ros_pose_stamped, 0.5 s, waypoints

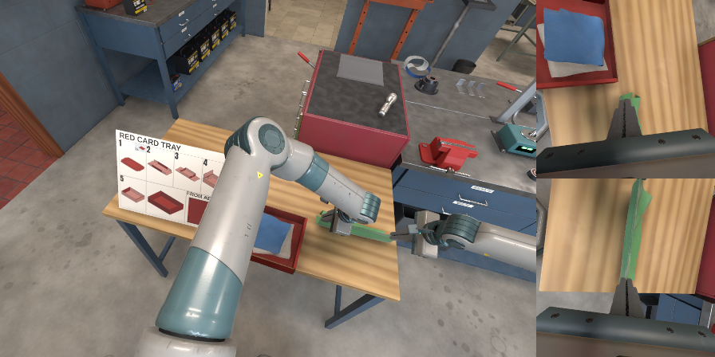R 678 -196 890, 35 18 -92, 93 3 36, 2. L 668 47 891, 35 19 -92, 93 2 36, 2. Base. Camera 167 178 1650, 62 12 -78, 29 -95 8
right_pose: {position: {x: 0.6775, y: -0.1962, z: 0.8901}, orientation: {x: 0.669, y: 0.716, z: 0.188, w: 0.068}}
right_gripper: {position: 0.0020}
left_pose: {position: {x: 0.6682, y: 0.0472, z: 0.8907}, orientation: {x: 0.671, y: 0.712, z: 0.195, w: 0.065}}
left_gripper: {position: 0.0021}
base: {forward: 0.0000, left: 0.0000, turn_left: 0.000}

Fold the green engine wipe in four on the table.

right_pose: {position: {x: 0.6080, y: -0.1974, z: 0.8326}, orientation: {x: 0.636, y: 0.699, z: 0.286, w: 0.158}}
right_gripper: {position: 0.0017}
left_pose: {position: {x: 0.5981, y: 0.0442, z: 0.8332}, orientation: {x: 0.639, y: 0.696, z: 0.286, w: 0.161}}
left_gripper: {position: 0.0029}
base: {forward: -0.0001, left: 0.0000, turn_left: 0.000}
